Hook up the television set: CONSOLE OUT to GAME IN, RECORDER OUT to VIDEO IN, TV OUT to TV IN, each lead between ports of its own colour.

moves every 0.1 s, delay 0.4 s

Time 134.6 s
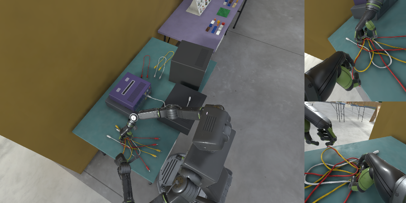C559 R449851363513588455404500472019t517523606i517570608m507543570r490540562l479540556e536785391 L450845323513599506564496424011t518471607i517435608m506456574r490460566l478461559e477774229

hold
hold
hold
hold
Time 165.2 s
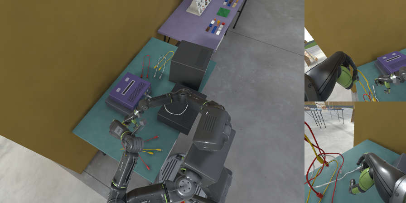C559 R458814374495581442400499509033t515514609i516580610m506544574r490540566l479540560e559778421 L457730343493588547584531455000t517461607i519449609m507455563r490456556l478458550e460742252

R506467491486509503500
R505470491487508503500
R504476493490506503500
R503481494493504503500
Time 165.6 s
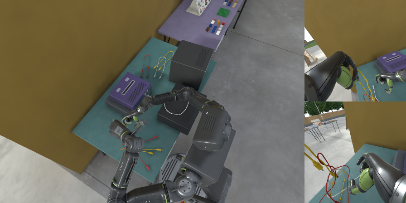C559 R460798370483566427403500523034t515513609i516580610m506544574r490540566l479540560e565779423 L456730344493588547584531455000t517461607i519449609m507455563r490456556l478458550e460742252

R503489496496502502500
hold
hold
hold
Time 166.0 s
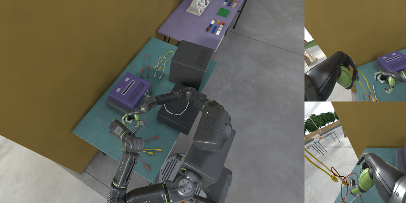C559 R461787367473553420405500533034t515513609i516580610m506544574r490540566l479540560e567780423 L457730344493588547584531455000t517461607i519449609m507455563r490456556l478458550e460742252

hold
hold
hold
R501500499
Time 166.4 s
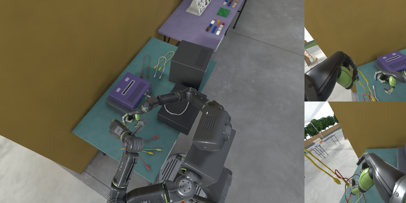C559 R461784366470550419406500534034t515513609i516580610m506544574r490540566l479540560e568781423 L456730344493588547584531455000t517461607i519449609m507455563r490456556l478458550e460742252

hold
hold
hold
hold
